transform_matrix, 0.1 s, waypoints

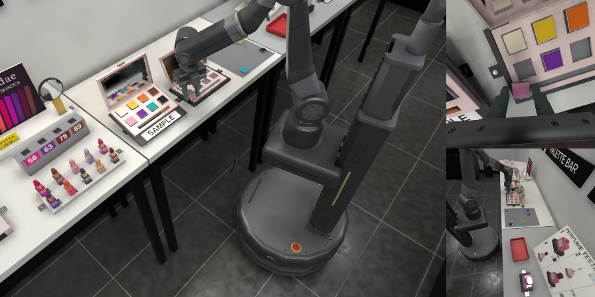R 472 123 890, 0 0 -100, -49 -87 0, 38. Camera -49 921 1708, 28 -58 -77, -89 -45 1
matrix: 0.874 -0.485 0.000 0.472 -0.485 -0.874 -0.002 0.123 0.001 0.002 -1.000 0.890; gripper: 0.038

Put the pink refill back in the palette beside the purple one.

matrix: 0.875 -0.483 0.002 0.471 -0.483 -0.875 0.000 0.122 0.002 0.000 -1.000 0.891; gripper: 0.026
